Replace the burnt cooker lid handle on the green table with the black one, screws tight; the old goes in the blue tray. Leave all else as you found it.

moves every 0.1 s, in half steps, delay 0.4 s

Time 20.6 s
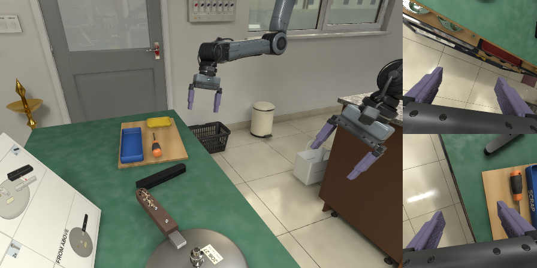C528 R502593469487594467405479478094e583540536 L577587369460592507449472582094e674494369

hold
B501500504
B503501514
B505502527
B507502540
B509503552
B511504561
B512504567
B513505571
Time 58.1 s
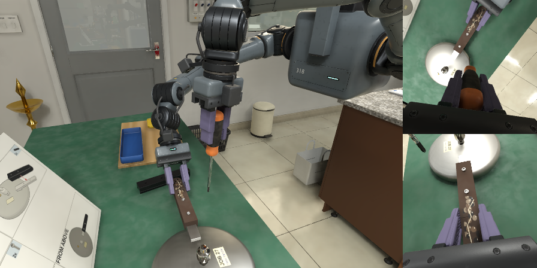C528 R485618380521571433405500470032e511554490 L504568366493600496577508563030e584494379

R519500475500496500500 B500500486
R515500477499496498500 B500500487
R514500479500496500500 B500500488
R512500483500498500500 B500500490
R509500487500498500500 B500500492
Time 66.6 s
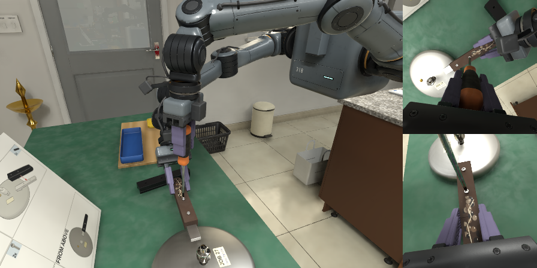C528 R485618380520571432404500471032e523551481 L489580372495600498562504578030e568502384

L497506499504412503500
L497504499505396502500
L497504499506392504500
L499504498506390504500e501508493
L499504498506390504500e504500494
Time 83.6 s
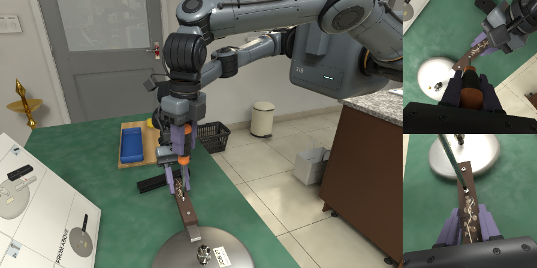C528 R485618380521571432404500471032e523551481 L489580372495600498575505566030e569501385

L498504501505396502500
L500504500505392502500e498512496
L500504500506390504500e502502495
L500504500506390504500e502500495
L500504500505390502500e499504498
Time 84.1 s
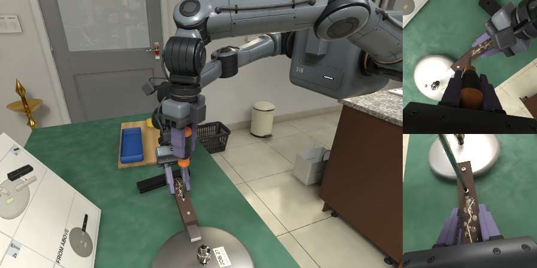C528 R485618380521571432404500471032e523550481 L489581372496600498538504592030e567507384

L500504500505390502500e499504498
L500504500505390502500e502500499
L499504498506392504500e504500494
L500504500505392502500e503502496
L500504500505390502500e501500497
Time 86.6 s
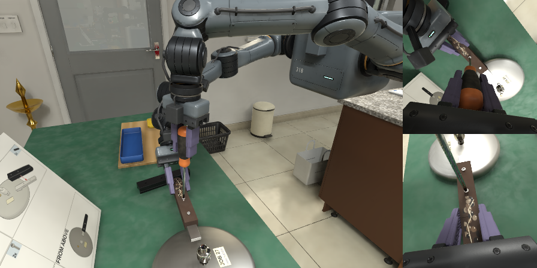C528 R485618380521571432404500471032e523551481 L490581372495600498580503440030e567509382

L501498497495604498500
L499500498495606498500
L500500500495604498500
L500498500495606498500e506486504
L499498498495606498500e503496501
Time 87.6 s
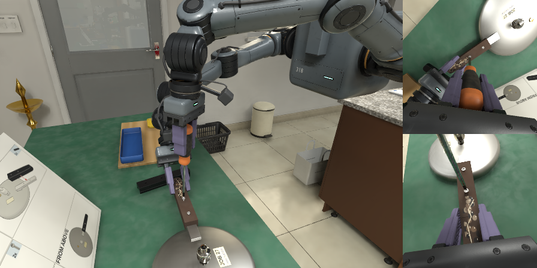C528 R485618380521571432404500471032e523551481 L490579371495600498435496424030e569502384

L498500501495606498500e501498502
L500500500495608498500e501498502
L500498500495608498500e500500500
L500500500495606498500e500500500
L500500500495606498500e500500500
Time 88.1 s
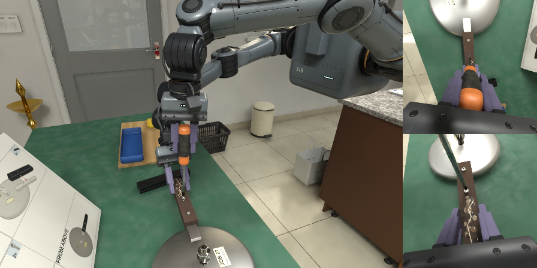C528 R485618380521571432404500471032e523551481 L489579372495600498402496517030e569502384

L500500500495606498500e501502497
L500498500495606498500e499500498
L498500501496606497500e501500502
L498500501496608497500e500498504
L501498502495606498500e502498499
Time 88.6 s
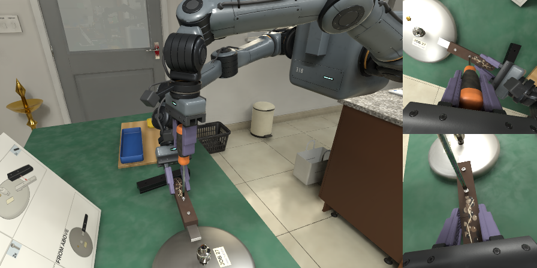C528 R485618380521571432404500471032e523551481 L489579372495600498465500594030e569502384

L502498499495606498500e503500496
L502502499495598498500e501502497
L500508500497560499500
L500514500500512500500
L500510500503458501500
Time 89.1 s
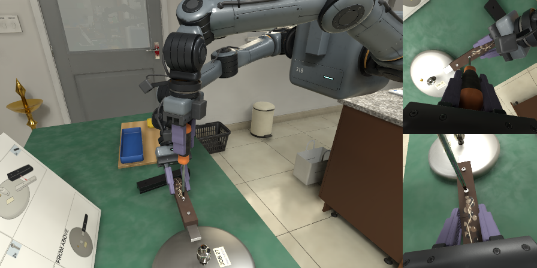C528 R485618380521571432404500471032e523551481 L489579372495600498562504578030e569502384

L498506501505414502500
L498504501505394502500
L498504501505390502500e496520496
L500504500506390504500e497506495
L499504498506390504500e502502495
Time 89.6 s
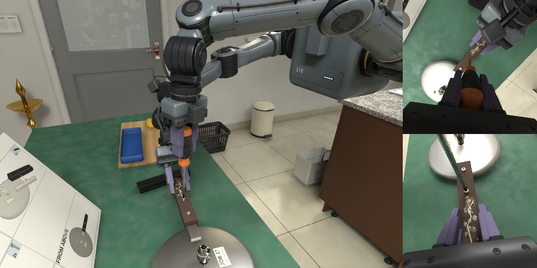C528 R485618380521571432404500471032e523551481 L489581372495600498557504582030e568505383

L500504500506390504500e500502496
L500504500505392502500e501504497
L500504500505392502500e501502497
L500504500506390504500e500500496
L500504500506390504500e502500495
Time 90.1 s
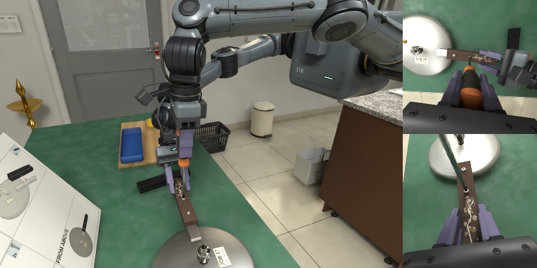C528 R485618380521571432404500471032e523551481 L489581372495600498457500590030e567507383

L500504500505390502500e502500499
L500504500505390502500e503502496
L500504500505392502500e503502496
L500504500506390504500e503502492
L500504500506390504500e501502493
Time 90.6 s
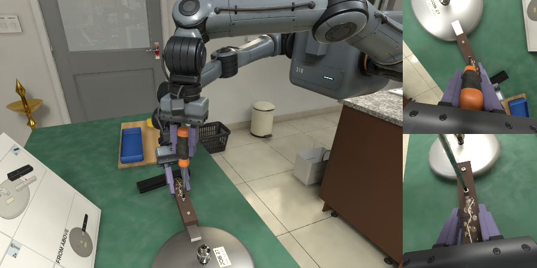C528 R485618380521571432404500471032e523551481 L489581372495600498400496508030e567507383

L500504500505390502500e501502497
L500504500505392502500e502498499
L500504500505392502500e504502496
L500504500505390502500e503502496
L500504500505390502500e502498499
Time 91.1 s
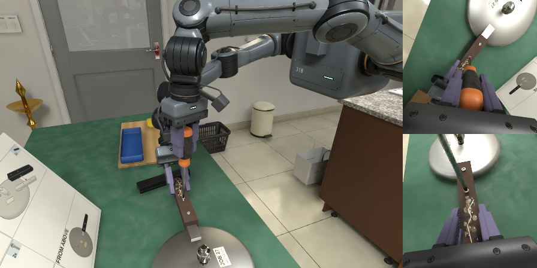C528 R485618380521571432404500471032e523550481 L490581372495600498443496418030e567507383

L501504502505390502500
L501504502505390502500e500508496
L500504500505398502500
L500504500503438501500
L500504500503478501500
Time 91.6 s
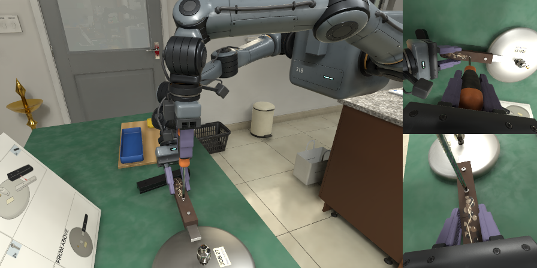C528 R485618380521571432404500471032e523551481 L490581372495600498543500410030e567507383

hold
hold
L501494502500508500500
L501484502500520500500
L500480496497548499500e506476508
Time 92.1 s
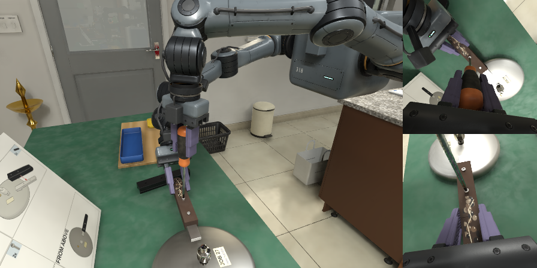C528 R485618380521571432404500471032e523551481 L490581372495600499580503441030e567509382

L502484490495578498500e509470509
L504488485495596498500
L506492481495604498500
L508494476495606498500
L509494473495606498500e509490491
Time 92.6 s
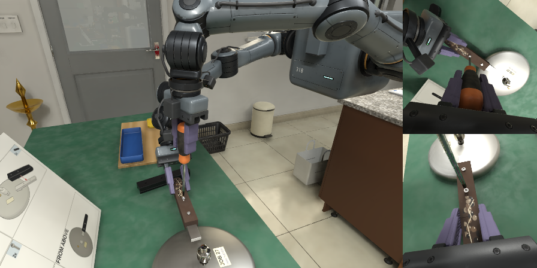C528 R485618380521571432404500471032e523551481 L490577371495600498553501415030e568504384

L508492471495608498500e505500488
L506494472495608498500e504500491
L506494477495608498500e504500494
L505494479495606498500e504500496
L504496485495606498500e504498498
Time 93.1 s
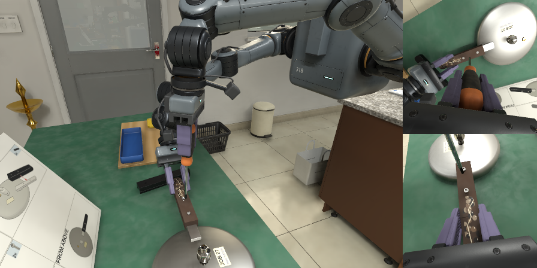C528 R485618380521571432404500471032e523550481 L492575364495600498455496411030e571501382

L502496490495608498500e502500499
L500498496495608498500e500500500
L500500500495608498500e500500500
L501500502495608498500e500500500
L500500500495608498500e500500500
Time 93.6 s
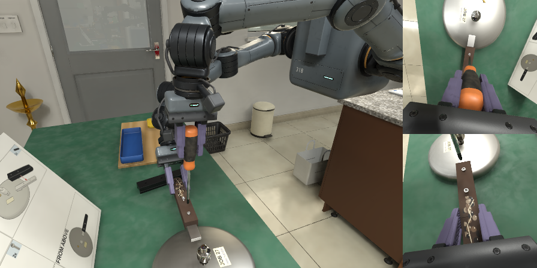C528 R485618380521571432404500471032e523551481 L493574359495600498400495494030e571500381

L498500501495608498500e501498502
L498500501495608498500e500500500
L500498500495608498500e501502497
L500498500495608498500e501502497
L501500502495608498500e502500499
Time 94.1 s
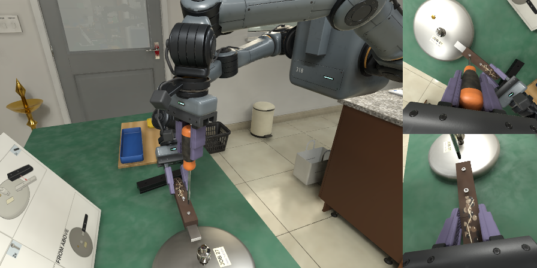C528 R485618380521571432404500471032e523551481 L493574359495600498445499583030e571500381

L501500502495608498500e502500499
L502500499496608497500e502500499
L502500499496600497500e502498499
L500500500497562499500
hold
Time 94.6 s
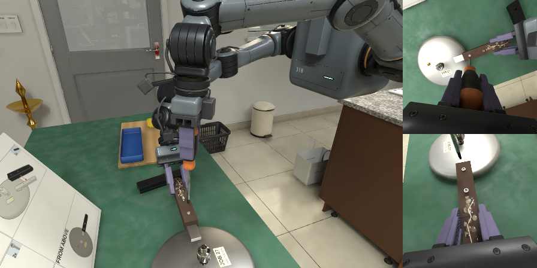C528 R485618380521571432404500471032e523551481 L493574360495600498545504589030e571500381

L500498500500502500500
hold
hold
L500500500
L500508500
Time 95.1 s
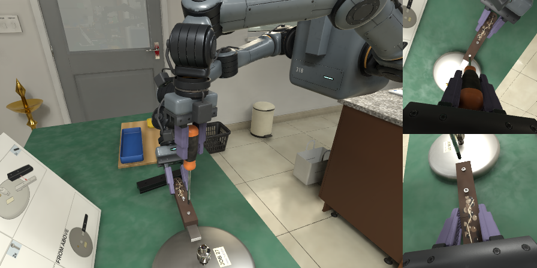C528 R485618380521571432404500471032e523551481 L493574360495600499581505559030e572500381

L500520500
L500526500e496516491
L499522498498500501500e495520489
L499518498
L500518500
L500514500502476499500
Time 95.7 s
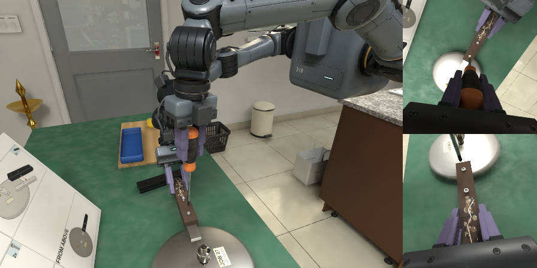C528 R485618380521571432404500471032e523551481 L493577360495600499581505559030e571502379

L499506498503432501500
L500506500504402503500
L499506498505392502500
L499506498506392504500e496510497
L500506500504392503500e503500496
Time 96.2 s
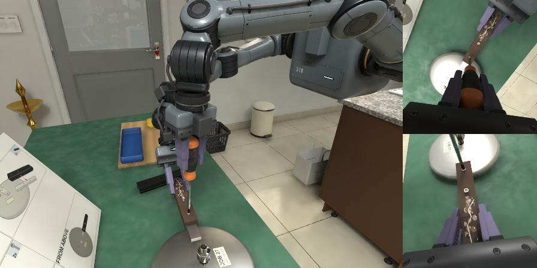C528 R485618380521571432404500471032e523551481 L493581360495600498571505570030e570506378

L500506500504392503500e501500497
L499506498505390502500e502500499
L499504498505390502500
L500504500504392503500e501504497
L500504500504392503500e506496495
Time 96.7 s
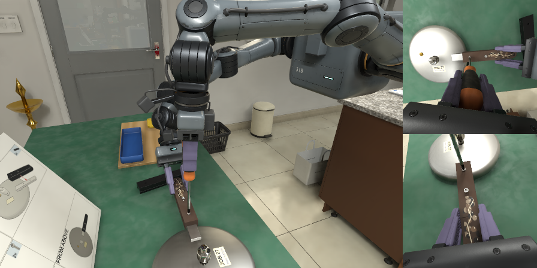C528 R485618380521571433404500471032e523551481 L493581359495600498477501597030e569508378

L501504497504392504500e504496494
L499504498506392504500e502502495
L500504500504392503500e501500497
L500504500504392503500e501500497
L500504500504392503500e503500496
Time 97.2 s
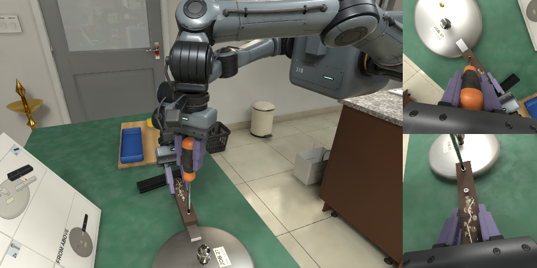C528 R485618380521571432404500471032e523551481 L493581359495600498404496528030e569508378

L500504500505392502500e503502496
L500504500505392502500e503504496
L500504500504390503500e503502496
L500504500504392503500e503500496
L500504500504392503500e504496498
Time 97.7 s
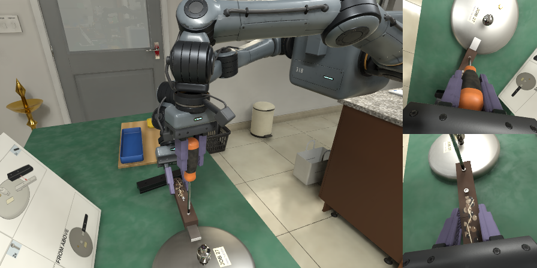C528 R485618380521571433404500471032e523550481 L493581359496600498427495432030e569508378

L500504500504392503500e503500496
L500504500504392503500e502508495
L499504498505392502500e500506500
L499504498504416503500
L500504500501460502500
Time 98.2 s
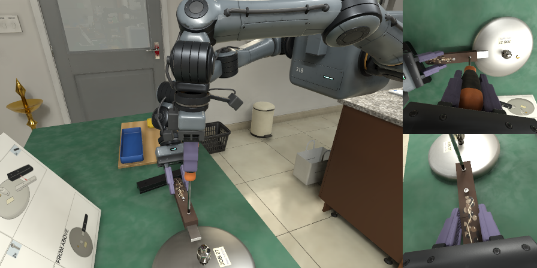C528 R485618380521571432404500471032e523551481 L493581359495600498523499403030e570508377

hold
hold
hold
L500496500497506499500
L500490500497520499500
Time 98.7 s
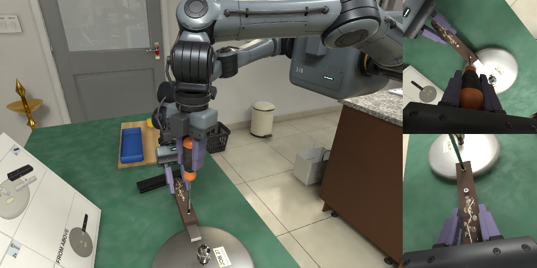C528 R485618380520571432404500471032e523551481 L493581359495600498580503440030e570509377

L500488500497556499500
L500494500496590497500
L502498499495602498500e507470505
L501500497495604498500
L501498497495606498500e505486502
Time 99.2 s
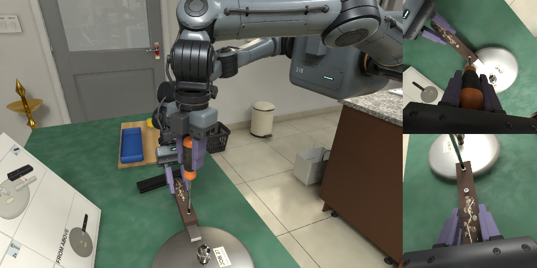C528 R485618380521571432404500471032e523551481 L494580359495600498571502430030e570507378

L499500498495606498500e500500500
L497500499495606498500e498502501
L499500498495606498500e498500501
L500498500495606498500e498498501
L498498501495606498500e498500501
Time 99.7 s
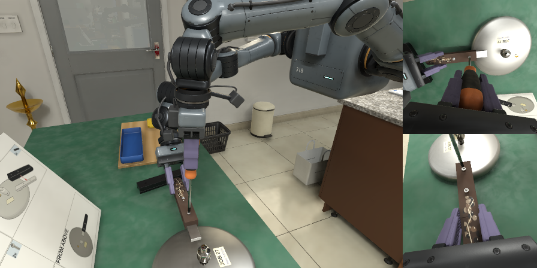C528 R485618380521571432404500471032e523551481 L494580359495600498480497402030e571503378

L497500499495606498500e496502502
L498502501494606496500e497502504
L498500501494608496500e496500506
L498498501495608498500e498500501
L500498500496606497500e500502500
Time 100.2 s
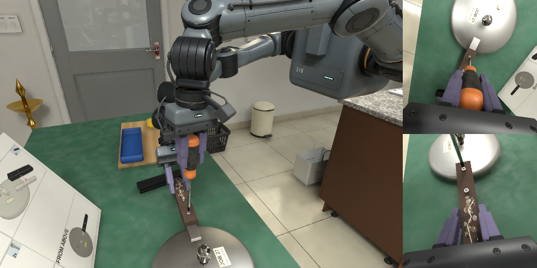C528 R485618380521571432404500471032e523551481 L493580359495600498406494467030e571503379

L500500500496606497500e500502500
L499500503495606498500e500500500
L500498500495606498500e502498499
L500498500495606498500e500498500
L499500503495606498500e500498500
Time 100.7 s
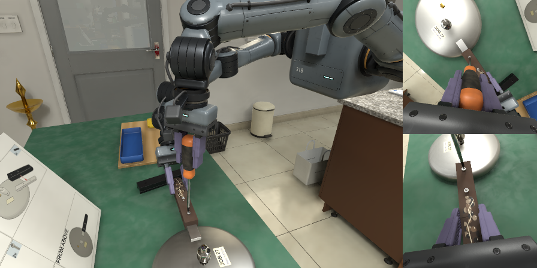C528 R485618380521571432404500471032e523551481 L493580359496600498423498564030e571503379

L501500502496606497500e500498500
L500500500496608497500e500500500
L500500500495606498500e499502498
L501502502495598498500e501500497
L501508502497562499500
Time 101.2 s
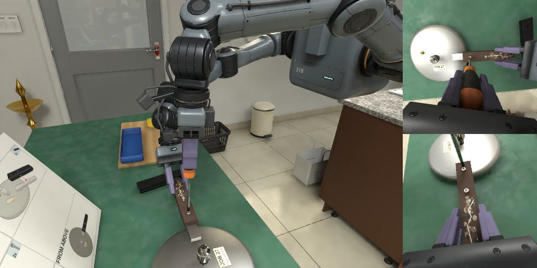C528 R485618380521571432404500471032e523551481 L493580360495600498515503599030e571503379

L500512500500514500500
L499508498503456501500
L497506499504412503500
L497504499505394502500
L499504498505392502500
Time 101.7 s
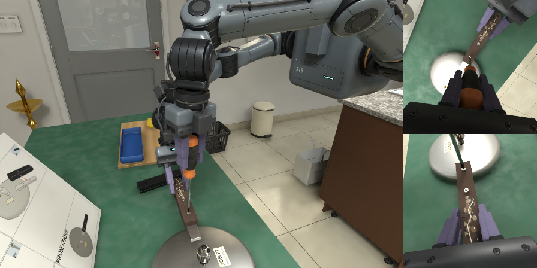C528 R485618380521571432404500471032e523550481 L493581360495600498581505559030e571503378

L499504498504392504500e501508493
L499504498504390504500e505498493
L499504498504392503500e502498499
L499504498504392503500e501500497
L499504498504392503500e503502496
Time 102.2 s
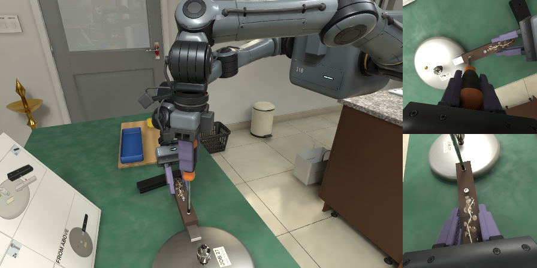C528 R485618380521571432404500471032e523551481 L493581359496600498508502600030e569508378

L501504497506390504500e502502495
L499504498504390504500e502502495
L500504500504390503500e503500496
L500504500504390503500e503500496
L501504497504392503500e504496496
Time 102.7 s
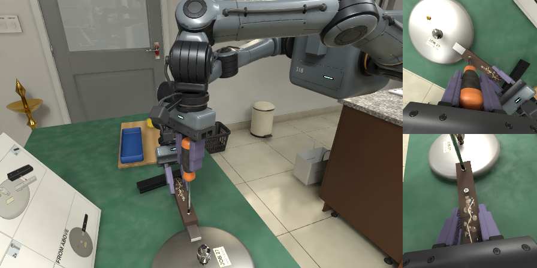C528 R485618380521571432404500471032e523551481 L493581359496600498418497557030e569508378

L501504497505392502500
L502504499505390502500e504504494
L500504500504390503500e506494495
L500504500504392503500e504498496
L500504500504392503500e504504494
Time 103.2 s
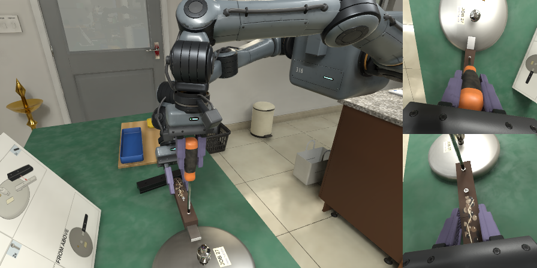C528 R485618380521571432404500471032e523551481 L493581359496600498410495458030e569509378

L500504500504392503500e503500496
L500504500505390502500e504498498
L500504500505390502500e504498498
L500504500504392503500
L501504502504400503500
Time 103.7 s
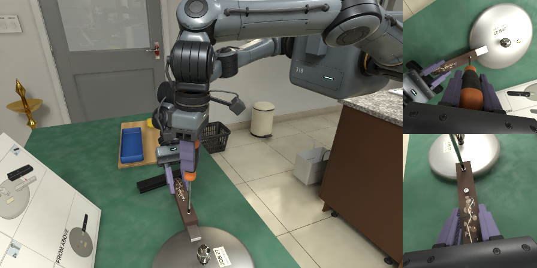C528 R485618380521571432404500471032e523551481 L493581359495600498492498400030e570508377

L500504500503438501500
L499504498503478501500
hold
hold
L501496502498506501500e504488498
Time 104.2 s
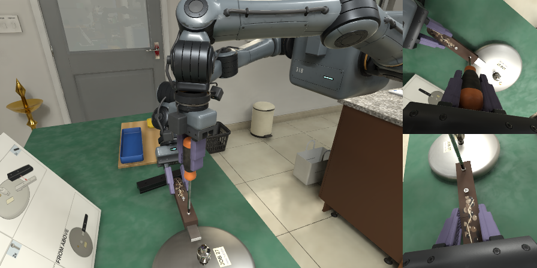C528 R485618380521571432404500471032e523551481 L493581360495600498577502437030e569510377

L501490502497520499500e505476506
L500488500497554499500e508472507
L500494500496590497500e509476504
L501498497495604498500
L499500498495606498500
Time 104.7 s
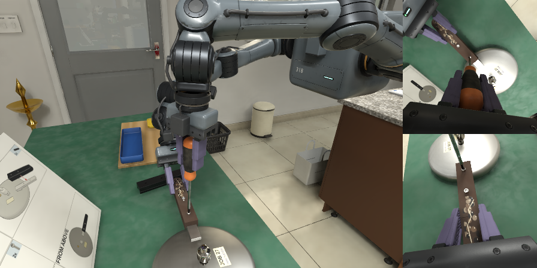C528 R485618380521571432404500471032e523551481 L494581360495600498577502437030e570508378

L501500497495606498500e503492501
L499498498495606498500e500500500
L499500498495606498500e498502501
L499500498495604498500e496502502
L500500500495606498500
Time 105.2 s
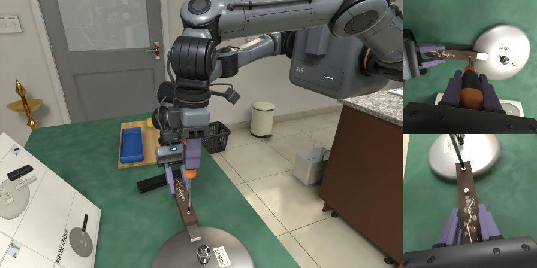C528 R485618380521571432404500471032e523551481 L494580359495600498500498400030e571503378

L498500501495608498500e499498503
L498498501495606498500e493506504
L498500501494606496500e496504504
L498500501495606498500e496502502
L498500501495606498500e498502501
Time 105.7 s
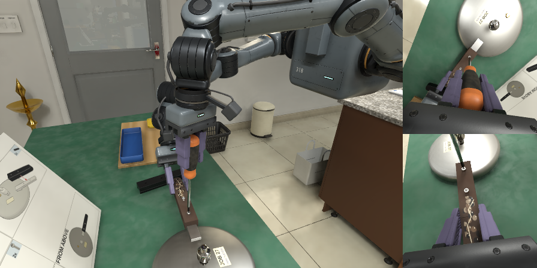C528 R485618380521571432404500471032e523551481 L493580359495600498414495449030e571503379

L500498500495606498500e498500501
L500498500495606498500e498498501
L498500501495606498500e500498500
L498500501495608498500e501496502
L501498502495608498500e500496500
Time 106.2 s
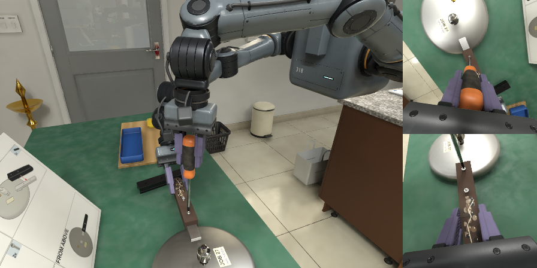C528 R485618380521571432404500471032e523551481 L493580359495600498412497547030e571503379

L501500502496606497500e500500500
L500500500496606497500e498500501
L501500502495606498500e498498501
L501500502495606498500e502500499
L503502501495600498500e500504496
